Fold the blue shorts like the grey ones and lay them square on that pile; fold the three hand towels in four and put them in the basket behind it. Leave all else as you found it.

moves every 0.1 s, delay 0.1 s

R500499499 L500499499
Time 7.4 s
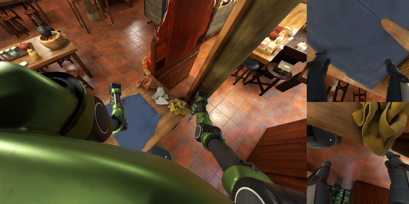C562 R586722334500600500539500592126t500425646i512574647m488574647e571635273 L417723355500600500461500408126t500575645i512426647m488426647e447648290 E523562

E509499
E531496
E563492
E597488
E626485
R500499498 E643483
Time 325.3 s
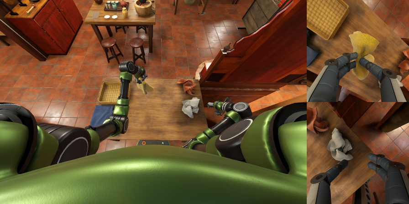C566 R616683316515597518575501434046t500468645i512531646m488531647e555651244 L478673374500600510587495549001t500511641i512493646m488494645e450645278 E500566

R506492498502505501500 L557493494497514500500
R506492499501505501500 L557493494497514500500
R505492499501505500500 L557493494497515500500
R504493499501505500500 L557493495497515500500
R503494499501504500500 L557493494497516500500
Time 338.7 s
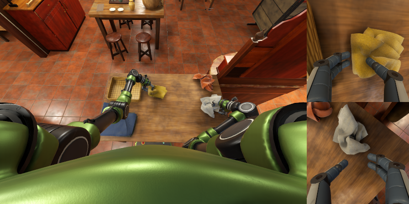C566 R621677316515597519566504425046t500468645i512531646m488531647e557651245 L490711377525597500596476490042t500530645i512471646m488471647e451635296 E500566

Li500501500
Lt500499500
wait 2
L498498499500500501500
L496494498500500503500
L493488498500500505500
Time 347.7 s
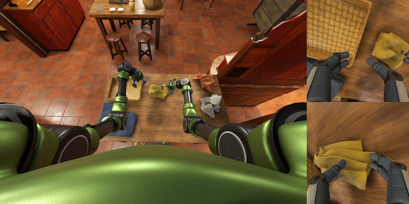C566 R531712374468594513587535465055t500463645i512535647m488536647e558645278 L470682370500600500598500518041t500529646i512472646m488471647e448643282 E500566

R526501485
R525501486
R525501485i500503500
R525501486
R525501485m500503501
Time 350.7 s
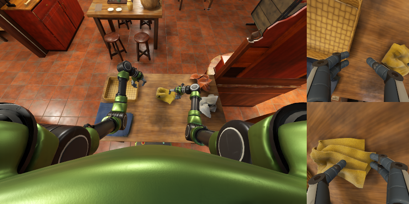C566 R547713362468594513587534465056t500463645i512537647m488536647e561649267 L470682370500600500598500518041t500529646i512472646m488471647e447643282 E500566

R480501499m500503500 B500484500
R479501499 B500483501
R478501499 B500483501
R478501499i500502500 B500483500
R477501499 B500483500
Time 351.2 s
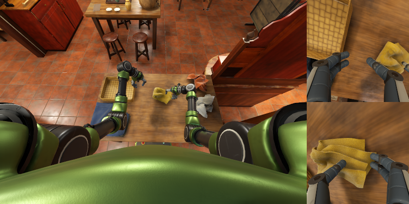C566 R538713362468594513587534465057t500463645i512537646m488537647e558649265 L470682370500600500598500518041t500529646i512472646m488471647e447643282 E500566

R478501499i500502501 B500483500
R478501499i500502501 B500483500
R478501499i500501501m500502500 B500483500
R478501499 B500483500
R479501499 B500484500
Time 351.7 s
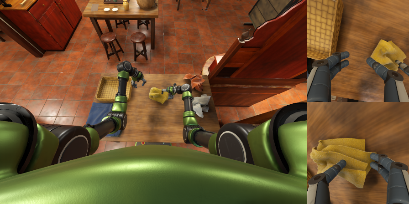C566 R529713362468594513587534465056t500463645i512537647m488537646e557649264 L470682370500600500598500518041t500529646i512472646m488471647e448643282 E500566

R480501499 B500486500
R482501499i500501500 B500487501
R482501499 B500488500
R484501499m500501501 B500488500
R486501499 B500490500
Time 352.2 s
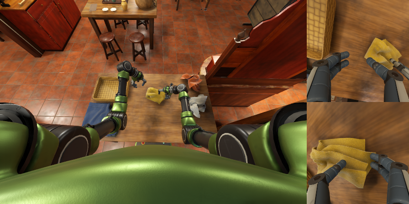C566 R521713362468594513587534465057t500463645i512537646m488537646e556649264 L470682370500600500598500518041t500529646i512472646m488471647e448643282 E500566

R488501499i500500501 B500491501
R489501499m500500501 B500493500
R490501499 B500495500
R493501499 B500497500
R495501499
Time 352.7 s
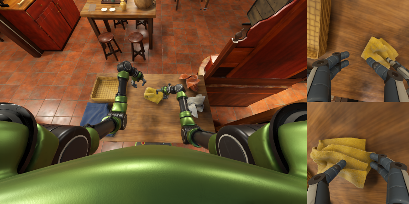C566 R518713362468594513587534465056t500463645i512536647m488536647e555649264 L470682370500600500598500518041t500529646i512472646m488471647e447643282 E500566

hold
hold
Rm500501500
hold
Rm500500499
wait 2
R500499499500500500500 L504503501500502498500t500503500i500497500m500498500
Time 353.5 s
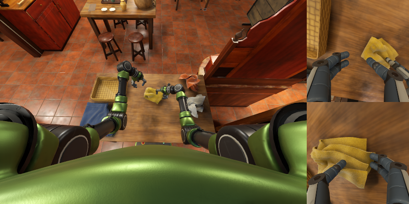C566 R517713362468594513587534465056t500463645i512536647m488536646e555649264 L470682370500600500598500518041t500529646i512472646m488471647e448643282 E500566

Ri500500499 L508507503500503495500
L515513507501506491500
L520518509501508487500i500499500
Ri500501500m500500501 L523521511501510485500m500499500
L524522511501510484500
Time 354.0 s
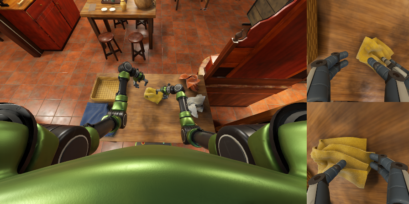C566 R517713362469594513587534465055t500463645i512536646m488536646e555649264 L475687373510599500599490511046t500532646i512469646m488470647e448642284 E500566

L524522511501510484500
L523522511501510485500
Ri500501501 L521522510501510485500
L519522509501509486500
L515526507501506490500
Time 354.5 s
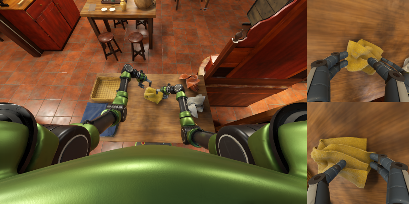C566 R517712362468594513587534465056t500463645i512536646m488536647e555649264 L485696378531595498595469496046t500532646i512469646m488469647e448638292 E500566

L510530504
L506529502
L503524500
L501514499
hold
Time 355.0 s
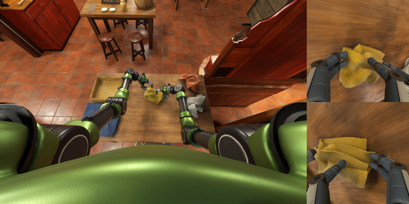C566 R517712362468594513587534465056t500463645i512536647m488536647e555649264 L489708379537593497592462493046t500532646i512469646m488469647e448632301 E500566

hold
Rm500500499
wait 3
Ri500501500
Rm500500501
L501499499
hold
hold
L500500499
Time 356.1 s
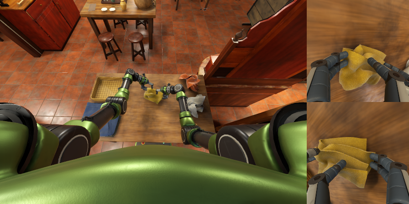C566 R517712362468594513587534465055t500463645i512536647m488536647e555649264 L489709379537593497592463493046t500532646i512469646m488469647e448632302 E500566

L500502499
L500503499
L500504499
L500504498
L500505498
Rm500500499 L500505498
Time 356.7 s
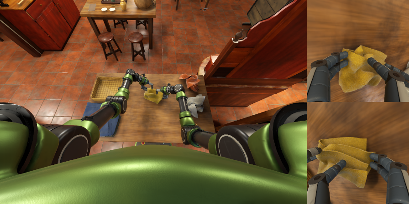C566 R517712362468594513587534465055t500463645i512536647m488536647e555649264 L489710379537593497592463493046t500532646i512469646m488469647e449631303 E500566

L500505499
L500505499
Ri500501499m500501500 L500505499
L500499499
Lm500497501
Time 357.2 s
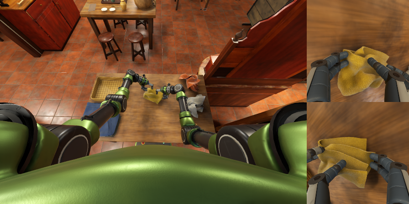C566 R517712362468594513587534465055t500463645i512536647m488536646e555649264 L489712380537593497593463493045t500532646i512469646m488471646e449629304 E500566

Ri500501500
hold
Rm500500501 Lm500497501
Ri500500501 Lm500496501
hold
R503500497
R507501495 Lm500496501
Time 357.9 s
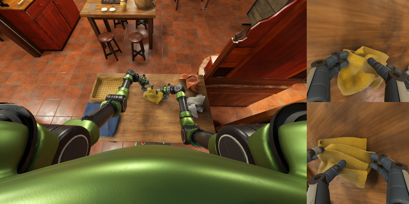C566 R517712362468594513587534465056t500463645i512536646m488536647e555649264 L489712380537593497593463493045t500532646i512469646m488470646e449630304 E500566

R511501493 L500501499
R513501492
R513501491
R513502491m500502500 Lm500495501
R513501491i500502501m500503500
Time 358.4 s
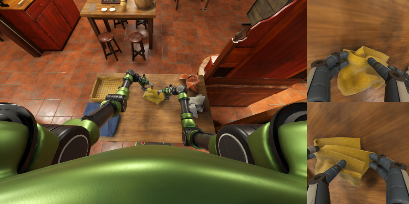C566 R522713359468594513587534465054t500463645i512534646m488534647e556650261 L489712380537593497593463493045t500532646i512469646m488470646e449629304 E500566

R513501491i500503501
R513501491m500504500
R513501491i500505500m500501500 Lm500494501
R514501492i500507500 L499501498
R513501492
